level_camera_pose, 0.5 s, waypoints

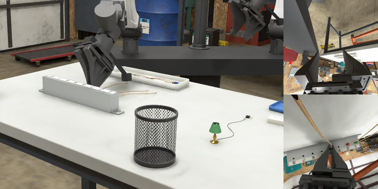R -118 362 1199, -33 57 -75, 75 -32 -58, 8. L 359 279 1645, -61 78 -11, 33 13 -93, 75. Camera 389, 1 30 96, 100 -3 0
R471591550467557425575468442008 L590570661439578489533513407075

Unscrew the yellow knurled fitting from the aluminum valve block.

R471591550444559441578514439003
